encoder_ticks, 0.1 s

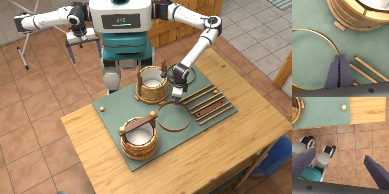R joints 114 48 -79 121 -61 105 -117, 326 -180 272, 0 0 -100, 27 -96 0, 128. L joints 104 50 -112 94 -82 78 -64, 491 288 72, -1 0 -100, -96 27 1, 2. Torso joints 385. Base. Camera 1320 127 1282, -58 -1 -81, 2 100 -2
3342,2593,1150,3425,1355,3246,718,128,3227,2616,768,3116,1119,2935,1317,2,385,0,0,2048

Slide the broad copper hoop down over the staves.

3342,2593,1150,3426,1355,3246,718,128,3239,2620,774,3122,1123,2946,1318,0,385,0,0,2048
